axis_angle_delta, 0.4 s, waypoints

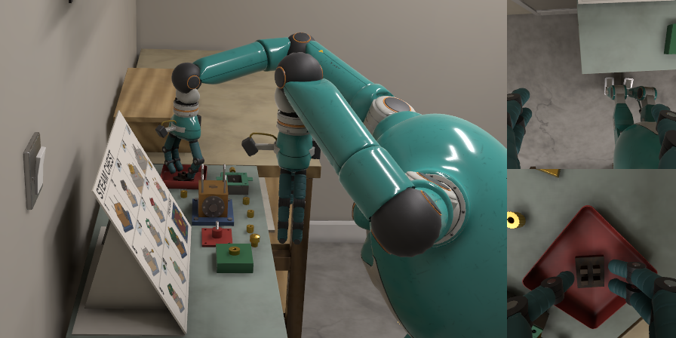R 565 -339 30, 3 -4 -100, 74 -67 5, 36, tips 0 -27 146, 12 26 147, -12 26 146. L 316 309 220, 0 -1 -100, 0 -100 1, 126, tips 0 75 145, 12 -74 147, -12 -74 147. Camera 350 1574 792, 2 -93 -36, -100 -4 4

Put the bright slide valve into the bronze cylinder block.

right position: 0.5 0.9 1.8; rotation: 0.01 -0.05 -1.00 1.5; gripper: 3.7; thumb: 0.0 0.0 0.0; index: 0.0 0.0 0.0; middle: 0.0 0.0 0.0
left position: 0.0 0.0 0.0
